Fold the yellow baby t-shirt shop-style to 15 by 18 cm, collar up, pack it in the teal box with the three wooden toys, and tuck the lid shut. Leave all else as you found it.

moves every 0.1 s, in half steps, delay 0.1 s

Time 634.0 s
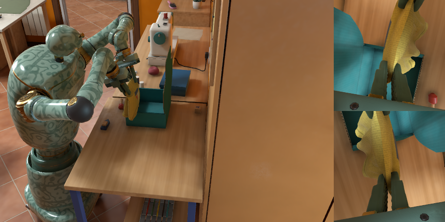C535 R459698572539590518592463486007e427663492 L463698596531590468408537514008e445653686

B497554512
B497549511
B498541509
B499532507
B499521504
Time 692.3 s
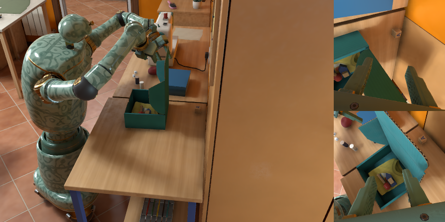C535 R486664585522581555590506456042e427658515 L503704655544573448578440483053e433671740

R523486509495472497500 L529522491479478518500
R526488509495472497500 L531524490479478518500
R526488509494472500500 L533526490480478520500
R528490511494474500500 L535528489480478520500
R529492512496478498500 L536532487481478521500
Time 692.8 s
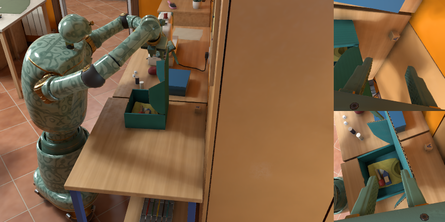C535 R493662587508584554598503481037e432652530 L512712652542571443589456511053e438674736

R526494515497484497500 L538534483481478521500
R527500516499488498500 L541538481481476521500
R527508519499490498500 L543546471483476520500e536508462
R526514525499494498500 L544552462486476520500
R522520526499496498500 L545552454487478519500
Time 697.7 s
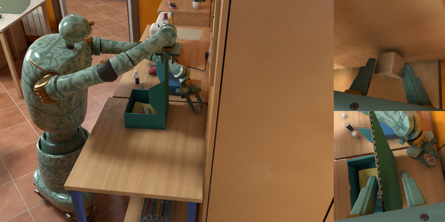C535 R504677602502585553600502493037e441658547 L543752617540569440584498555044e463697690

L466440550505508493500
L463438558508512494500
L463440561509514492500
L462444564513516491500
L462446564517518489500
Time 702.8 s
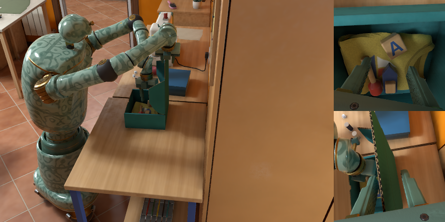C535 R504677602502585553600502493037e441658547 L476739617504599484594490467057e455656691

R498500501499500498495 L458434515496504498500
L445446528492508497495
R497498500500500497495 L442460539486510493500
R497498500499500493500 L459466551482514491495
R497500500498500486495 L478468558480518488500
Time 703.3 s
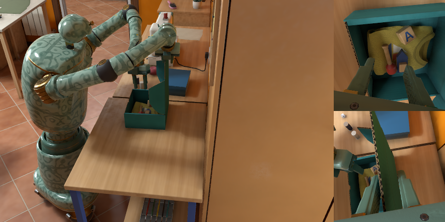C535 R503677603504585553600500493027e441658545 L464724624508597475591483462042e446649709

R494500500497500479500 L494474563478520487495
R494498500499500474495 L500478565478520487500
R492498499499500472500 L502480564478520490495
R492500499500500469495 L505480561478518490500
R489500499498500467500 L513478555478518487495
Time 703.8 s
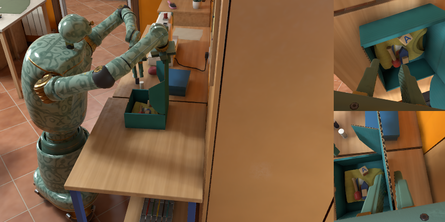C535 R502677603522583551597478494012e438661532 L463717641512588454580464452032e432664737

R489502499498500467497 L519474550478520487500
R489504499498500467500 L532474544480520488495
R489504499498500467500 L547474539480518488500
R489508499497500469500 L561474532478518487495
R489510499497500469500 L569474523480516488500
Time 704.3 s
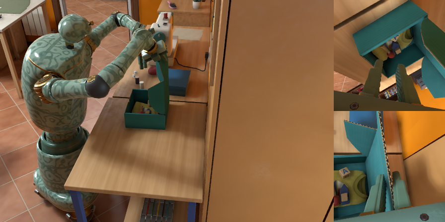C535 R499677603547573550586449494012e433664520 L472710654511575434566445449017e423676747

R489514499498500467500 L577482500482514491495
R489518499498502467508 L580490479486510493500
R489522496498502470500 L575494462493506495496e559488458
R487520498498500470508 L568494453496504495500e558482451
R482522500498500470500 L550496460497502497497
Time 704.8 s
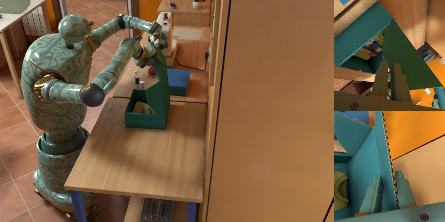C535 R495680603566557549567426495027e429669512 L493707650508565425557435450007e436675738

R476526502499500472504 L529496470
R483534501500500479500 L514502486
R493532501500500484500
R498532501499500490503
R501530502501500492507
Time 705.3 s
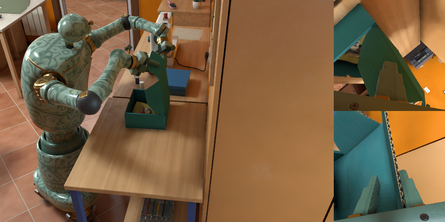C535 R490686603577542548549413497036e427674508 L499707645508564424556434450000e440674734

R506528500500500494500 L499498498
R507528499
R510528499
R514528498
hold
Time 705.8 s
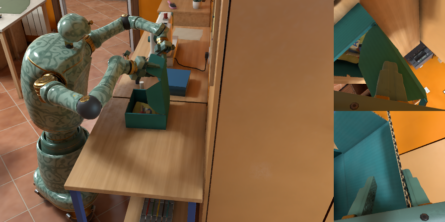C535 R490689603580536548543410496043e428678508 L498706645509564424556433450000e440674734

hold
R506526500498500510505
hold
hold
L503500500
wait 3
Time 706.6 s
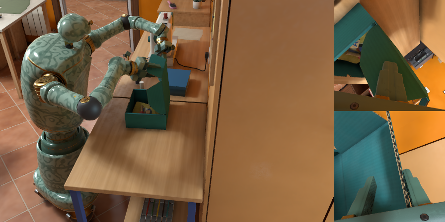C535 R491689603580535548542409496044e428679508 L498706645508564424556434450000e440674734

hold
L503502500
L506504500
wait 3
R505520496497500518509
R502512496495502522500
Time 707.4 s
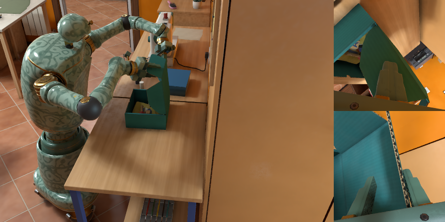C535 R491689603580536548543410496045e428678508 L499707645508564424556434450000e440675734

R496500495495502522500
R490494498497502518500
R483490499498502513500
R479486500499500508510
R484490500
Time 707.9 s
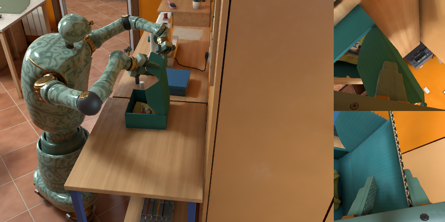C535 R488687603574547547555416497053e427672509 L499707645508564424556434450000e440675734

R494496500500500500495
hold
R500502500500502500494
hold
hold
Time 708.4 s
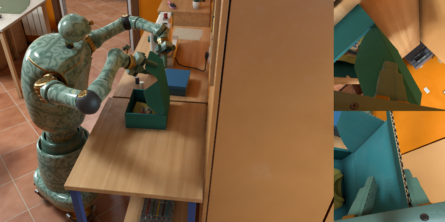C535 R487686603574548547556417497043e427672509 L499707645508564424556434450000e440675734

hold
R490506501500500503500
R483514501
R484520500500500503500
R489526499
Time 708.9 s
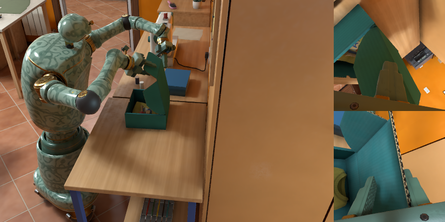C535 R484689603574549547557418497043e427672508 L499707645508564424556434450000e440675734

R492530499
R494536500
R503542497
R509546498
R509546498
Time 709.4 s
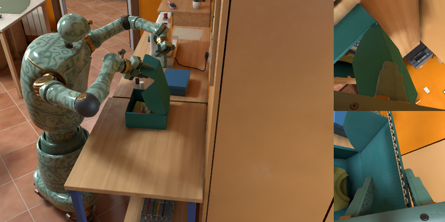C535 R482691604576544547552415496050e426675507 L498707645509564424556433450000e440674734

R510546497
R512546498499500517495
R512544498497500518500
R509542498497500518495
hold
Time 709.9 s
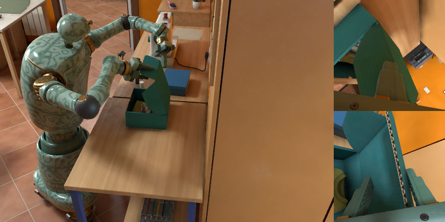C535 R482692604577542548550414496055e426677507 L498707645509564424556433450000e440675734

R509540498496500520495
hold
hold
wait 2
R507538496497500518504
hold
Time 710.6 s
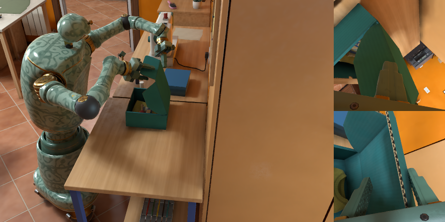C535 R482693604577543548550414496058e426677507 L498707645509564424556433450000e440675734

R509536498497502518504
hold
R507536499497500518504
R506536498
R506536498496500517504
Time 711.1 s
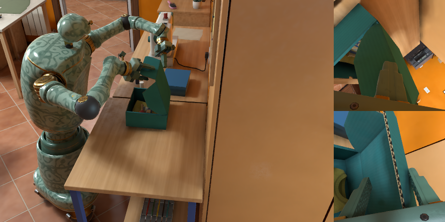C535 R482693604576543548551414496059e426677507 L498707645509564424556433450000e440675734

hold
R509526498498502513504
hold
hold
hold
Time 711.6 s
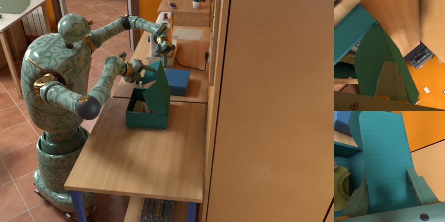C535 R483695603575546548554416497056e427677507 L499707645508564424556434450000e440675734

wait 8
R507510499 L500502503
R512504498498502504500 L501502507
R514498498498502501500 L502500512
R513494500499502498504 L500500516
R513490500499502498504 L499500517
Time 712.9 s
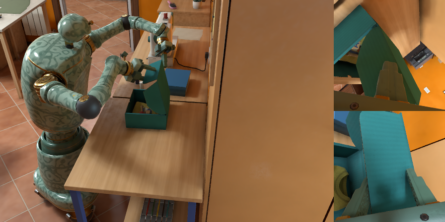C535 R485694603575546547553416497052e427676508 L499707647508564424556434450000e439675735

R511488501499502496504 L499500517
R508490501500500497504 L499500514
R506496500499500498504 L501500510
R503500500500500500504 L500500506
R501502502500500500504
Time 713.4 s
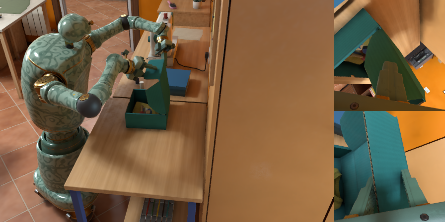C535 R487691603577544546550414497037e427675508 L499707650508564424556434450000e437676737

R500504500500500503504
R500506500500500503504
R501506502
R501508502498500504504
Re501492502 L499502498
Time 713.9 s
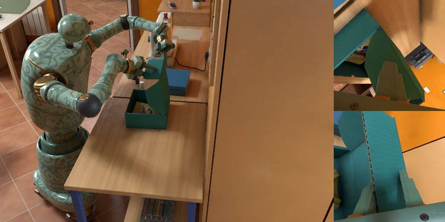C535 R486690603578542546549413497031e427675508 L498707650508564424556434450000e437676737

R503510500500498506504
hold
hold
hold
hold
R508510501498500504500
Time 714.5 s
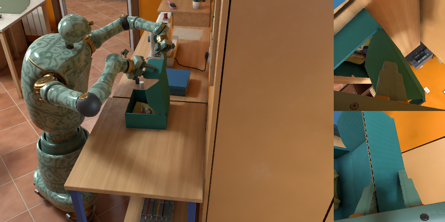C535 R486690603578542546549413497030e427675508 L498707650508564424556434450000e437676737

R516510500
R530510498498500504504
R543508498
R551510498498500501500
R556514497
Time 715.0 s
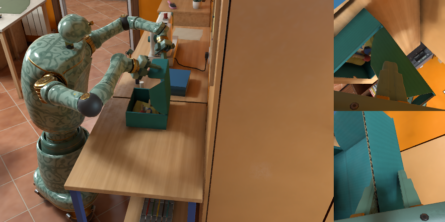C535 R495689602579541546547412497028e429676509 L498707650508564424556434450000e437676737

R560518496498500501504
R561522498498500501500
R556526497498500501504
R547528499498500501500
R536528499498500501500
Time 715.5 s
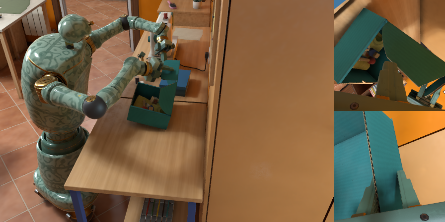C535 R510691601581536546542409497026e432681512 L498707650508564424556434450000e437676737

R524526501
R514522501
hold
hold
hold
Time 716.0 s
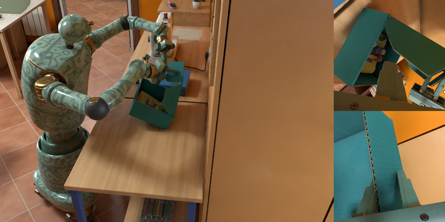C535 R514692601581535546541409497026e433682513 L498707650508564424556434450000e437676737

hold
R493514504
R487510503
R477508504e495488494
R470506505
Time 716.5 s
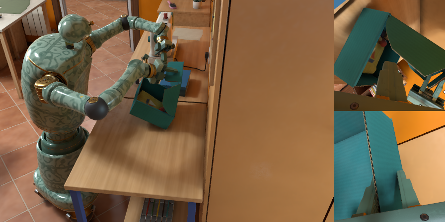C535 R511692601581536546541409497026e432681513 L498707650508564424556434450000e437676737

R464508504
R461508504
R460508505
R459510504
R457512505498498507504
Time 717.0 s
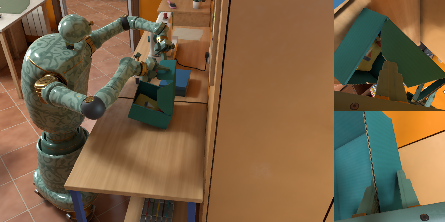C535 R501690602582535545541409497026e430679510 L498707650508564424556434450000e437676737

R457514505
R461514504
R464516504
R466518503
R469518503
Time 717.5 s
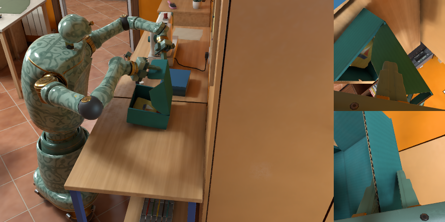C535 R490690603582535545541409497026e428678508 L498707650508564424556434450000e437676737

R474518504
R479518503
R483518501
R487518500
R491518502
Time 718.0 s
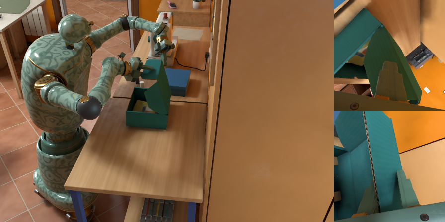C535 R484690603582535546541409497026e427678507 L498707650508564424556434450000e437676737

R493518501
hold
R503516500
hold
hold
R506512500498500507510e501492504
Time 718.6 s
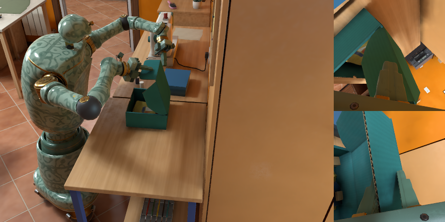C535 R482691604582535546541409497026e427678507 L498707650508564424556434450000e437676737

R508506501498500507516
R508494501
R506488500498498504510
R502482499
R499476496501500502504
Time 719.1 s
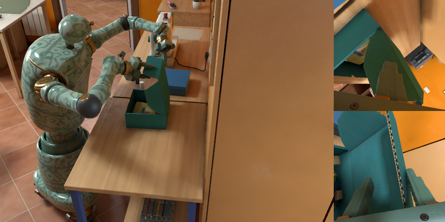C535 R484689603580538546544410499052e427675508 L498707650508564424556434450000e437676737

R494470490
R488466486500500500500
R480464483
R475466480
R473474481
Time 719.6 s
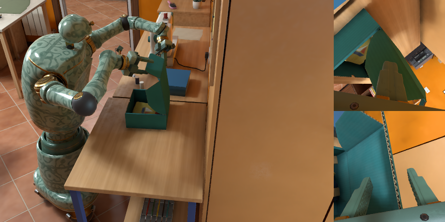C535 R481680599580538546544410498056e422671504 L498707650508564424556434450000e437676737

R477482485
R486490493
hold
hold
hold
R488500489502496506500
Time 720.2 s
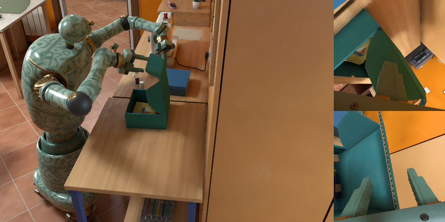C535 R477678598580538546544410498056e420670503 L498707650508564424556434450000e437676737

R478502477503490513500
R471506467507486520500
R469508461509484526500
R472508458511482528500
R476508457511480528500
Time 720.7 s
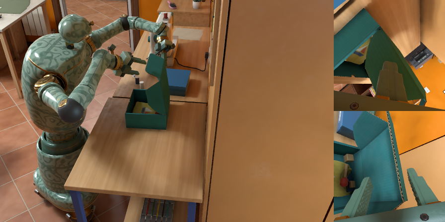C535 R471679590568547556558419498056e409675493 L498707650508564424556434450000e437676737

R482510455513480528500e453522472
R488512452513480528500
R496516449513480528500
R503520448513482528500
R510524447512482526500
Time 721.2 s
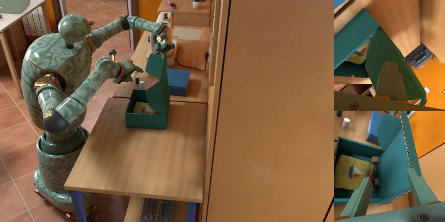C535 R468683576543554572577436501056e399682487 L498707650508564424556434450000e437676737

R513526447511480528500
R516528454511480528500
R521530463511480528500
R525532474509480526500 L496500495
R527530485509482526500 L494500490
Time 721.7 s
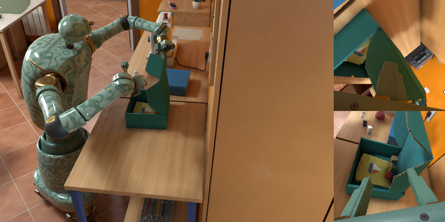C535 R473691564515553584590458510056e404687489 L498707650508564424556434450000e437676737

R527526498511482528500 L492502488
R529524507511482528500 L491502489500502500500
R533526514509482526500 L491502489
R537526519509482526500 L492500488
R547528528508484522500 L492502488
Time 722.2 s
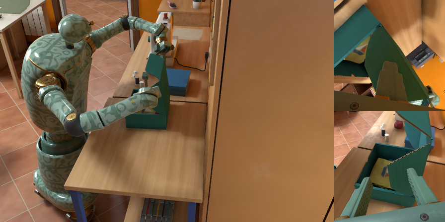C535 R481699564487544589595480524056e421689501 L496708647508564424555434449000e438676736

R554530536507490518500 L492502488500502500500
R544524533505496509500 L494502490
R528514526 L494500490
R512506514499500498500 L494498492
hold
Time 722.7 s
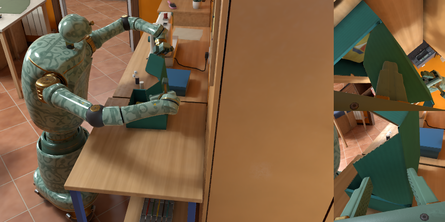C535 R492705572476538590595489530056e434691514 L495708644507565424555434449000e439676736

hold
hold
R500498500
hold
L496498501
hold
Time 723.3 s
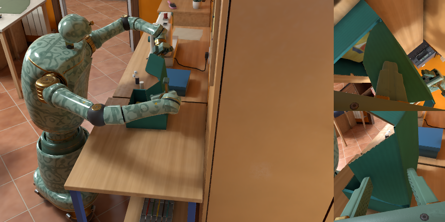C535 R493705572477538589595489530056e434691514 L495708644507564424555434449000e439676736

hold
hold
R504500507500500500495 L492498491
R507502515 L484500482
R503502519 L484500482e500488497
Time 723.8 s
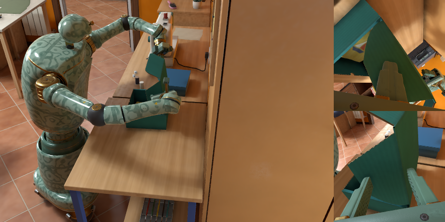C535 R493705573477538589595489530051e435691516 L493708642507564424555434449000e439675736

R496500520 L487500485
R494498521 L489498481
R494498521500500503500 L492498478
R495500522 L493498477
R498500520501500502496 L495498478
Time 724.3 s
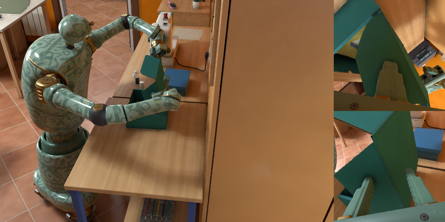C535 R493705578476538589595490530051e435692516 L491708637507565424555434449000e440673734

R500498516 L499498483
R498498510 L498500488
R500498506 L498500494
hold
hold
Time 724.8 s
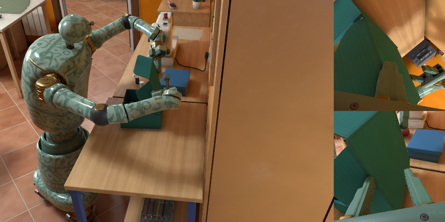C535 R493705581475538589595490530048e436692517 L491708634507565424555434449000e441673732

hold
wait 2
R505490485500502500503 L498486513500500500516
R510482465500502500517 L493472529498500501540
R504478449500504500500 L488464544497496505540
R496480446500508503507 L483466548495492512526
